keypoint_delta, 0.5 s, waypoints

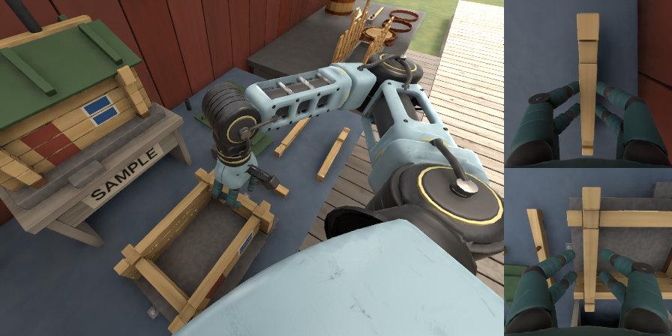R -31 404 222, -1 100 0, -57 -1 -82, 34, tips 18 -25 131, 19 25 131, -19 25 131, -19 -25 131. L -707 490 -2, 0 100 0, -65 0 76, 15, tips 19 15 130, 19 -16 130, -19 -16 130, -19 16 130. Base. Camera 1337, 0 81 58, 100 0 0

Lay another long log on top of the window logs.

R564497594487500511514501488t500500500i500500500m500500500r500500500 L571459532522501493477501505t500474486i500540471m500540471r500461473 B500500500
